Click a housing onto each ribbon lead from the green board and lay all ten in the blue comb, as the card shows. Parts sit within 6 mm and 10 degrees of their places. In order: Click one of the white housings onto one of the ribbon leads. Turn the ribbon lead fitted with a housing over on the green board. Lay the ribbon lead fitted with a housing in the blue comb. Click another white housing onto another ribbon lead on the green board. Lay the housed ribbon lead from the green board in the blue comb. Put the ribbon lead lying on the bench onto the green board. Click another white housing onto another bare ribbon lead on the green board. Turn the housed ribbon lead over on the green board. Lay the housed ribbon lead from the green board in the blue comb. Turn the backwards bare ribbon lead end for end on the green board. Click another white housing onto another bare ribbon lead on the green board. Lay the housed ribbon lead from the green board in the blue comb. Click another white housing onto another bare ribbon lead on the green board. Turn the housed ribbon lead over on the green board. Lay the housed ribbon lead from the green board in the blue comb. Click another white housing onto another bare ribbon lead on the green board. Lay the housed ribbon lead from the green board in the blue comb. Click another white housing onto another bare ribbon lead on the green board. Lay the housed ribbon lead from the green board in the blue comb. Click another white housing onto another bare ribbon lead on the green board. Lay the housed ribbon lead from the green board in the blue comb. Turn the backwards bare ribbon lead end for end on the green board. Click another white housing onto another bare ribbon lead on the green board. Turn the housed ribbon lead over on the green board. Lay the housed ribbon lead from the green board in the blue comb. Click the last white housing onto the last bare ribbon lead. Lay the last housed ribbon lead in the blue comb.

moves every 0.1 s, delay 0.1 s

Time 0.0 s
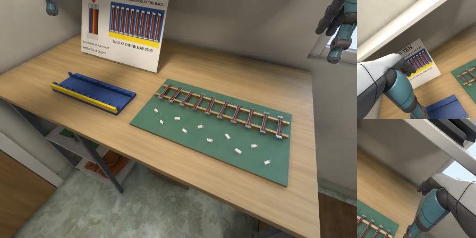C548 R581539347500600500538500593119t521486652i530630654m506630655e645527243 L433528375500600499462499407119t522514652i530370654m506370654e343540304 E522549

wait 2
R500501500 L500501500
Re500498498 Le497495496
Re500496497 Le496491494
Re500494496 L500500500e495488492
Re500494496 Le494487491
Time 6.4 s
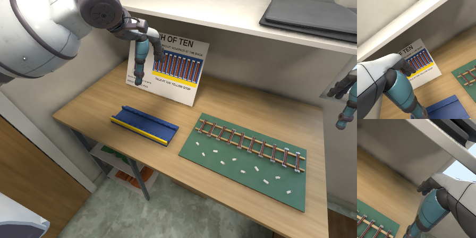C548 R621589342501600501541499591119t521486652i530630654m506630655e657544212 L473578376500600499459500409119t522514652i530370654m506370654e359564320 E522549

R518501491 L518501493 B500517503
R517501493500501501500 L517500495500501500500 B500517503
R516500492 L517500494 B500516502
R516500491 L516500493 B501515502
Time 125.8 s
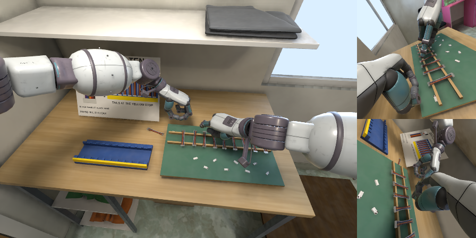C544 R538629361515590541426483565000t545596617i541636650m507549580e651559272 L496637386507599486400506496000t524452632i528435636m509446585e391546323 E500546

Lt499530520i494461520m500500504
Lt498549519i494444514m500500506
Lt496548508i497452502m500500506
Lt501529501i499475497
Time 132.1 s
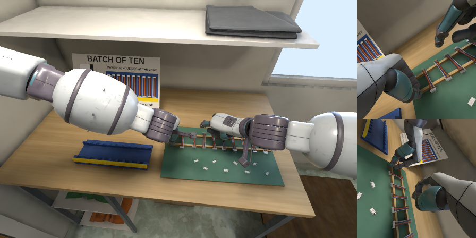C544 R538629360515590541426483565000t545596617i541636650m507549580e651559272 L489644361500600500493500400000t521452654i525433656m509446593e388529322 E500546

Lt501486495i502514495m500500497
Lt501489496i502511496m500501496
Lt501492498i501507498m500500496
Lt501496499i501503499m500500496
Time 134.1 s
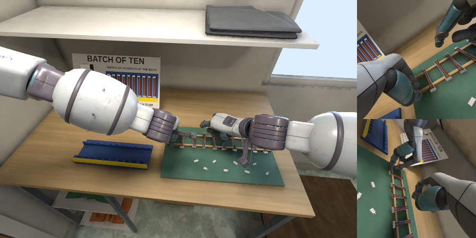C544 R538629360515590541426483565000t545596617i541636650m507549580e651559272 L488644361500600500493500400006t521461653i524423655m509446592e388529322 E500546

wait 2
Lt500500501
hold
Lt500499501i499501500
hold
L499501500
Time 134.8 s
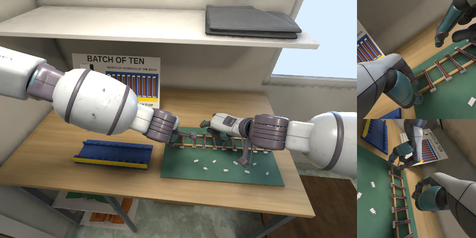C544 R538629360515590541426483565000t545596617i541636650m507549580e651559272 L488644361500600500493500400010t521464654i523421655m509446593e388529322 E500546

L497502500
L496505500
L498507500
L499508500
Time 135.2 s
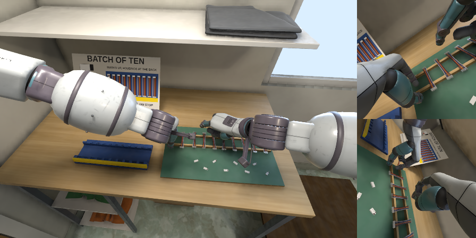C544 R538629360515590541426483565000t545596617i541636650m507549580e651559272 L487646361500600500493500400010t521463654i523421655m509446593e388531322 E500546

hold
L500502500
L500502500500500500500
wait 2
L500504500i500499500
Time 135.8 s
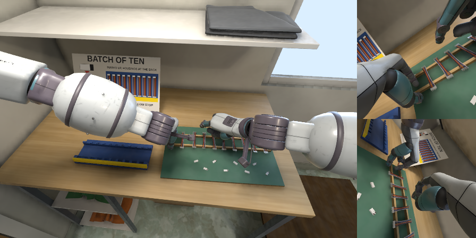C544 R538629361515590541426483565000t545596617i541636650m507549580e651559272 L487647361500600500493500400009t521463654i523422655m509446593e388532322 E500546

L500507500
L500508499i500498500
L500509499
L500510499t501500499i500498500
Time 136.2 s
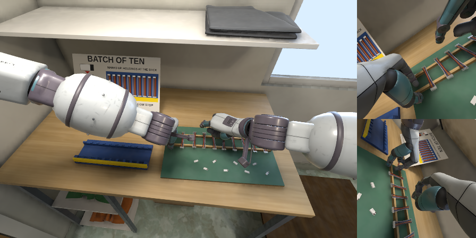C544 R538629361515590541426483565000t545596617i541636650m507549580e651559273 L487647362500600501493501400009t521463654i523422655m509446593e388532322 E500546

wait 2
Lt501499500i500498500
Lt501493499i501504499m500500499
Lt502483496i502514496m500500496
L500509500t503474492i504524492
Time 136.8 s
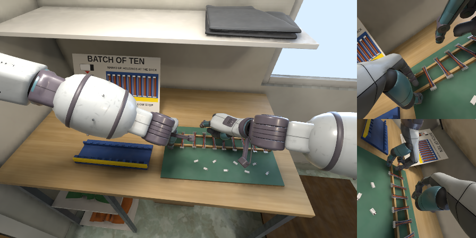C544 R538629361515590541426483565000t545596617i541636650m507549580e651559273 L487647362500600501493501400009t521463653i523421654m509445592e388533322 E500546

Lt503474491i504526491m500500496
Lm500500496
Lt503479492m500500496
Li503517493m500500496
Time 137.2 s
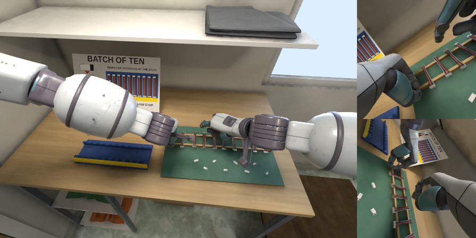C544 R538629361515590541426483565000t545596617i541636650m507549580e651559273 L488648361500600500493500400000t521454651i525431652m509445586e388533322 E500546

Lt503479492i503518493m500500496
Lm500500496
hold
Lt503478492m500499497
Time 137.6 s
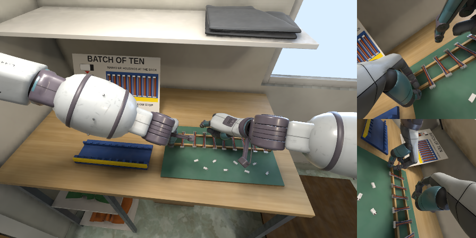C544 R538629361515590541426483565000t545596617i541636650m507549580e651559273 L488648361500600500493500400000t521454651i525432652m509445581e388533322 E500546

hold
hold
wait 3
L500504501
L500501500e502497501
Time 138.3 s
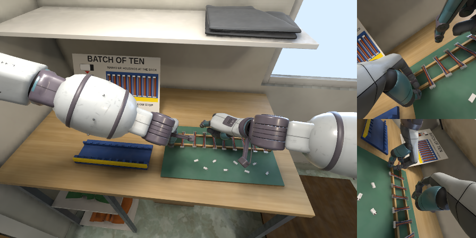C544 R538629361515590541426483565000t545596617i541636650m507549580e651559273 L488648361500600500493500400000t521454651i525432652m509444579e388533322 E500546

L500498500
L500496500
L500494500t503477492i504520492m500500499
L500493500
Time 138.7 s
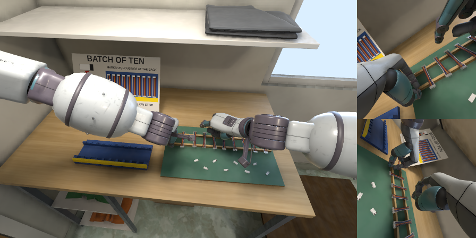C544 R538629360515590541426483565000t545596617i541636650m507549580e651559272 L487647361500600500493500400000t522453651i525431652m509444579e388531321 E500546

L500491500t503477491i504522491
L500492499t502477491i502524490
L501494500t502479491i499520491
hold
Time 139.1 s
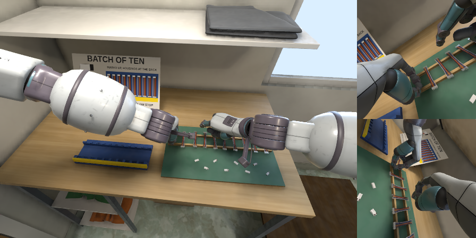C544 R538629361515590541426483565000t545596617i541636650m507549580e651559272 L488644361500600500493500400000t521447650i529436652m509444578e387529321 E500546

Lt501507503i496492503m499501515
Lt500504503i493494503
Li493496502
Lt500498501i498502500
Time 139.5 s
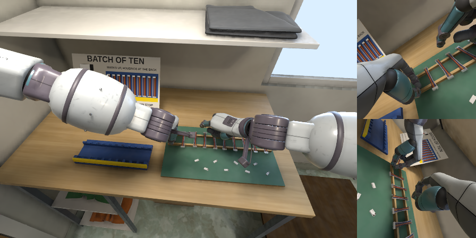C544 R538629360515590541426483565000t545596617i541636650m507549580e651559272 L488643361500600500493500400000t521451653i526430655m508446592e387529321 E500546

L501499501t500507501i499496500
L502498504t500511500i499491500
L505497510e507495503
L509498517i499495500e513495506
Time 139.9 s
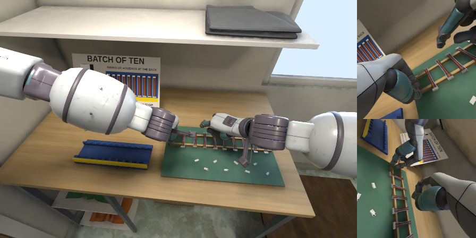C544 R538629361515590541426483565000t545596617i541636650m507549580e651559272 L488643362500600500493500400002t521458653i524425655m508445593e388529322 E500546

L513499522e514499507
L513502524e514502507
L512502521e515501507
L507503515
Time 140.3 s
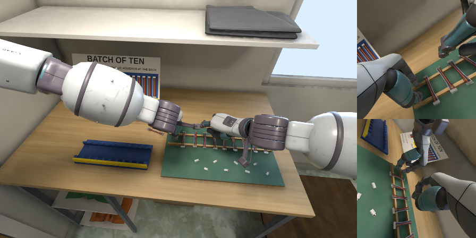C544 R538629361515590541426483565000t545596617i541636650m507549580e651559272 L493643371500600500493500400007t521461653i523423655m508445593e394528325 E500546

L504503507
hold
hold
hold
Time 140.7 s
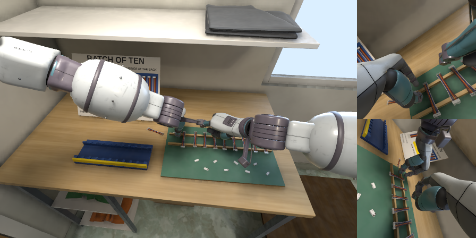C544 R538628360515590541426483565000t545596617i541636650m507549580e651559272 L495643374500600500493500400007t521461653i523423655m508445593e396529325 E500546

hold
L501505501
L502510502
L502511502
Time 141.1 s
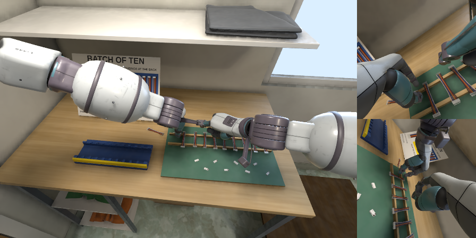C544 R538629360515590541426483565000t545596617i541636650m507549580e651559272 L495645374500600500493500400007t521461653i523423655m508445593e396530326 E500546

L501509501
L500507500
L499506499
hold
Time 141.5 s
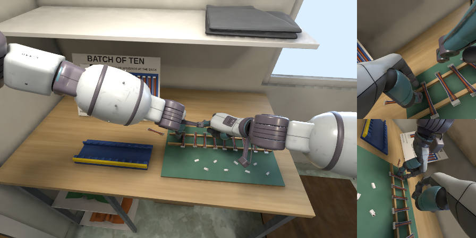C544 R538629361515590541426483565000t545596617i541636650m507549580e651559273 L495647375500600501493501400007t521461653i523423655m508445593e397532326 E500546

hold
L500506499
hold
Lt500499500
Lt500496500i500504500
hold
Lt500495500
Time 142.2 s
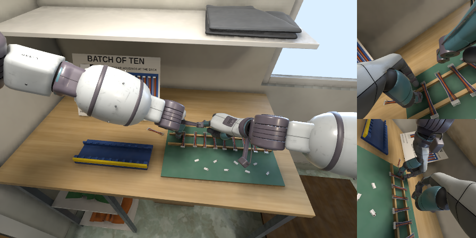C544 R538629361515590541426483565000t545596617i541636650m507549580e651559273 L495647375500600501493501400006t521461653i523423655m508445593e397532326 E500546

Lt500494500i501506500
Li501506500
Lt500493499i501507499
Lt500498499i501509499
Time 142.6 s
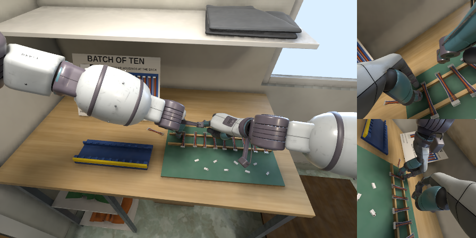C544 R538629361515590541426483565000t545596617i541636650m507549580e651559273 L495647375500600501493501400003t521458654i523425656m508445593e397532326 E500546

Li501510499
hold
Lt502485496i503516494m500501498
Lt503472491i505528488m500501496
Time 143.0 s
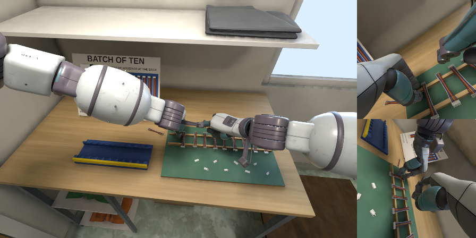C544 R538629361515590541426483565000t545596617i541636650m507549580e651559273 L495647375500600501493501400001t521459654i524430656m508445593e397532326 E500546

Lt504462484i507536481
Lt504465485i505531484m501500496
Li504532483m501500496
Lm500500496
